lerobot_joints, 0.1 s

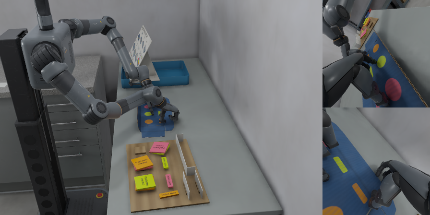R joints 34 19 -56 78 16 -55 44, 605 -1 4, -3 -1 -100, 95 32 -3, 26, tips 17 18 107, 27 76 109, 6 44 75, -13 40 67. L joints 66 64 -106 106 72 -7 -29, 524 148 15, 31 1 -95, -7 100 -1, 71, tips 17 12 121, 29 -108 123, 6 -44 75, -13 -40 67. Torso joints 769. Base. Camera 453 -1511 909, 6 88 -47, 100 -9 -3
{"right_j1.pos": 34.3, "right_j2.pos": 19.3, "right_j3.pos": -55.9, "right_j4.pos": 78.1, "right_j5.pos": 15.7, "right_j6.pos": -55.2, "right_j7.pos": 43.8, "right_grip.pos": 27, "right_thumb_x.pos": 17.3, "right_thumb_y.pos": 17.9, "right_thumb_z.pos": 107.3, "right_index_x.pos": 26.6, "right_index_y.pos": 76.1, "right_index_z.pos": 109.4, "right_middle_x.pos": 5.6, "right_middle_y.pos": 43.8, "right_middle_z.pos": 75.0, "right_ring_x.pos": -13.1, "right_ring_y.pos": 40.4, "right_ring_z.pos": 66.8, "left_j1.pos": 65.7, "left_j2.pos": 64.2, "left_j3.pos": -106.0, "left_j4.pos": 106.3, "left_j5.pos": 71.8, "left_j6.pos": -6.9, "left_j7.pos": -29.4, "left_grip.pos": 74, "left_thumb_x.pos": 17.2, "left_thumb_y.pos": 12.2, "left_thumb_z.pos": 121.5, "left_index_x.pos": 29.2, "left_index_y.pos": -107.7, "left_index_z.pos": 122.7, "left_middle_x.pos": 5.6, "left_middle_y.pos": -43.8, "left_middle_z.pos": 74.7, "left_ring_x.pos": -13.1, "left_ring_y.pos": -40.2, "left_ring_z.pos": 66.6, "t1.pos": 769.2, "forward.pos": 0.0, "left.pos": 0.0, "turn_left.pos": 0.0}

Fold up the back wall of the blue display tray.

{"right_j1.pos": 34.4, "right_j2.pos": 19.4, "right_j3.pos": -56.0, "right_j4.pos": 77.8, "right_j5.pos": 16.2, "right_j6.pos": -55.1, "right_j7.pos": 43.4, "right_grip.pos": 11, "right_thumb_x.pos": 17.4, "right_thumb_y.pos": 17.8, "right_thumb_z.pos": 107.3, "right_index_x.pos": 25.7, "right_index_y.pos": 66.7, "right_index_z.pos": 106.4, "right_middle_x.pos": 5.6, "right_middle_y.pos": 43.8, "right_middle_z.pos": 75.2, "right_ring_x.pos": -13.2, "right_ring_y.pos": 40.4, "right_ring_z.pos": 66.9, "left_j1.pos": 63.5, "left_j2.pos": 62.7, "left_j3.pos": -105.1, "left_j4.pos": 103.9, "left_j5.pos": 70.1, "left_j6.pos": -7.7, "left_j7.pos": -28.2, "left_grip.pos": 59, "left_thumb_x.pos": 24.0, "left_thumb_y.pos": 8.8, "left_thumb_z.pos": 122.4, "left_index_x.pos": 29.2, "left_index_y.pos": -107.5, "left_index_z.pos": 121.8, "left_middle_x.pos": 5.6, "left_middle_y.pos": -43.7, "left_middle_z.pos": 74.5, "left_ring_x.pos": -13.0, "left_ring_y.pos": -39.9, "left_ring_z.pos": 67.1, "t1.pos": 768.0, "forward.pos": 0.1, "left.pos": 0.0, "turn_left.pos": 0.0}
